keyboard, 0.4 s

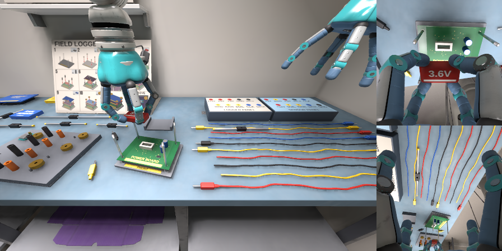R 303 61 302, -18 98 -3, -54 -13 -83, 126, tips 0 -73 123, 72 0 123, 0 72 123, -72 0 123. L -121 141 250, -1 100 0, 83 1 56, 38, tips 0 26 122, 26 0 122, 0 -25 122, -25 0 122. Base. Head 0 34. Camera 267, 0 57 82, 100 0 0

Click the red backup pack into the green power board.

L> d5 f52 e1 x15
